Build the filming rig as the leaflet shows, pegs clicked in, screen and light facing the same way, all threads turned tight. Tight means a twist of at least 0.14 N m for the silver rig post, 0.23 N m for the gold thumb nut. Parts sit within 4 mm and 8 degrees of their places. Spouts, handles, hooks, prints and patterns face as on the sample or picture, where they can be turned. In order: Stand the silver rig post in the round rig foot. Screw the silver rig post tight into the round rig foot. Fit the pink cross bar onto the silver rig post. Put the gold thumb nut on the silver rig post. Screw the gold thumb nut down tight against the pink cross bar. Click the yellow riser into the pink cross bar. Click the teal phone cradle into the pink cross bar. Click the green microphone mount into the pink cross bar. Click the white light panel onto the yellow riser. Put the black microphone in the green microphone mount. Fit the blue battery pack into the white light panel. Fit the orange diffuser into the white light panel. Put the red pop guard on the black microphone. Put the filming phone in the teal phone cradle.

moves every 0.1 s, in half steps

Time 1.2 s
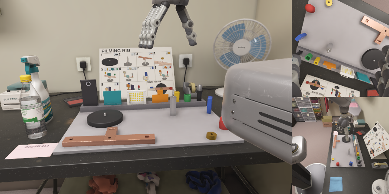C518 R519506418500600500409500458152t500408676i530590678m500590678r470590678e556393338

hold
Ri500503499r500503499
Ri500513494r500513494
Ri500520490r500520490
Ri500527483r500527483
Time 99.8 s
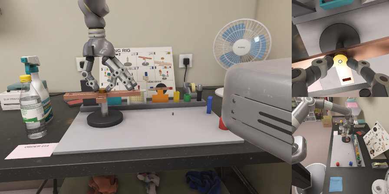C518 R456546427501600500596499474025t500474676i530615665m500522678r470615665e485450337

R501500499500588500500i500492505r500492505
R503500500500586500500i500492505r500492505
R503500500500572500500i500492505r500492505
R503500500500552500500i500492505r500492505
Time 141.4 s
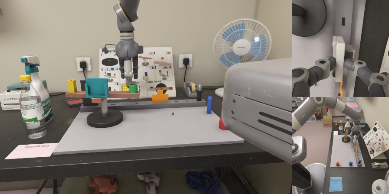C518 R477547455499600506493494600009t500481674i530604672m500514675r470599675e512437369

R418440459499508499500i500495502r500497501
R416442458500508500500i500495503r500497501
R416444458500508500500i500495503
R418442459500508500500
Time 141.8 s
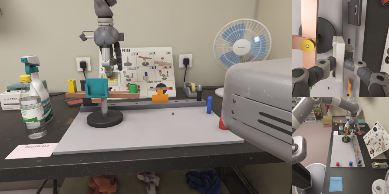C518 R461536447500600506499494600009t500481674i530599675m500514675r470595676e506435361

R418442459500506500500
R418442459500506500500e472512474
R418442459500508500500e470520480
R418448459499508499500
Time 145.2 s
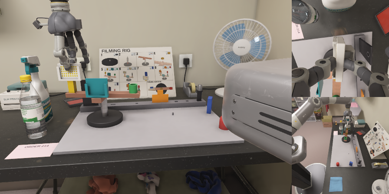C518 R427524430500600506508494600008t500482674i530596676m500513675r470595676e495446355

R504520498
R504522498
hold
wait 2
R506524500
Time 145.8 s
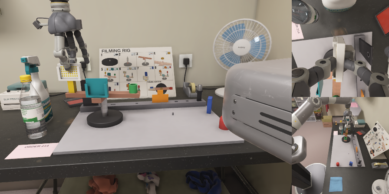C518 R427525430500600506508494599008t500482674i530595676m500514675r470595676e495445355

R506526500499500499500
hold
R503526500
hold
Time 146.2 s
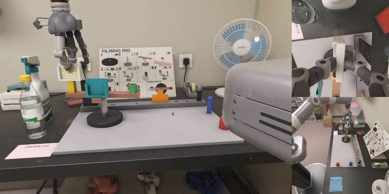C518 R427525430499600506508494600008t500483674i530595676m500514675r470595676e495445354

hold
R506528500
R506530500
hold
R506532500
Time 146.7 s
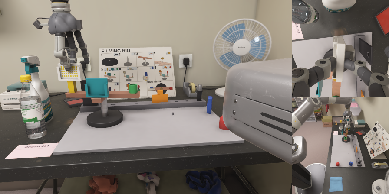C518 R427525430499600506508494600008t500483674i530595676m500514675r470595676e495445354

hold
hold
hold
R501514501
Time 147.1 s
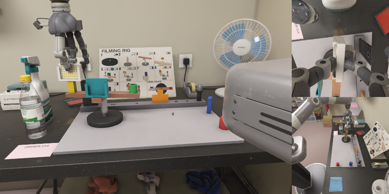C518 R427525430499600506508494600008t500483674i530595676m500514675r470595676e495445354

R499500501t500518492m500472486
R499498501t500506498m500490497
R500498500t500500499m500501500
R501498501t500499500m500502500
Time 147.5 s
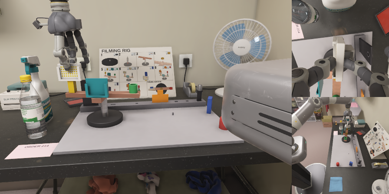C518 R427524430500600505508495600012t500480674i530595676m500515676r470595676e495446355

R501496501t500498499m500502499
R500488500
R500478500
R503462500
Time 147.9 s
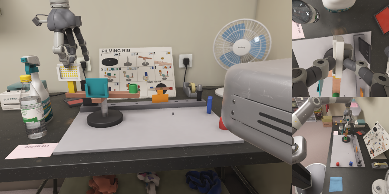C518 R427521430500600505508495600014t500479674i530595676m500517675r470595676e495446355

R511452502t500496500i500504498m500506501r500504498
R541460511t500493501i500515492m500509502r500517491
R574482520t500493502i500520489m500509502r500520489
R594504525500502500500t500494502i500519488m500506502r500516490
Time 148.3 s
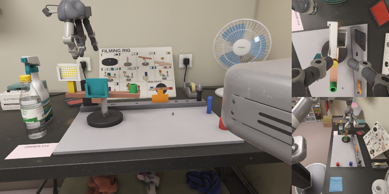C518 R438514433500600506508494600029t500473675i530611667m500525677r470612667e499437354

R600518525i500514490m500504501r500513490
R600526525500502500500i500510492r500510492e529456492
R600526525r500508494
R601526526500502497500t500499500i500504497
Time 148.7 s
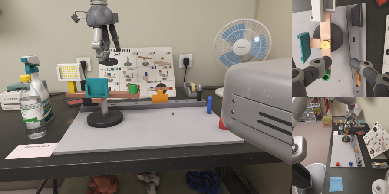C518 R461520439500600506510494599034t500470676i530623658m500528678r470624657e507426352

R603524527499504499500
R600526527
R600526527500502500500
R601526526501502499500
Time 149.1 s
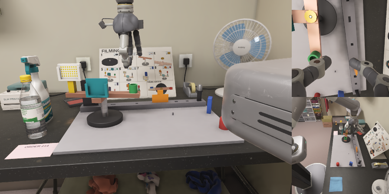C518 R483526445500600505512495599035t500470676i530625657m500528678r470625657e514421355

R601524526501504499500
R600524525
R600524527499502499500
R600526527499502499500e526502527
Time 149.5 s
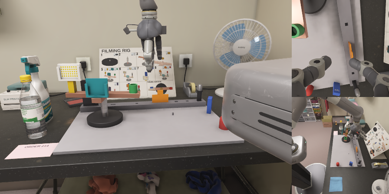C518 R505531451501600505513495599035t500470676i530625657m500528678r470624657e522419360

R601528526500504500500e526502527
R601526526e531504529
R601524526
R600524527500502500500
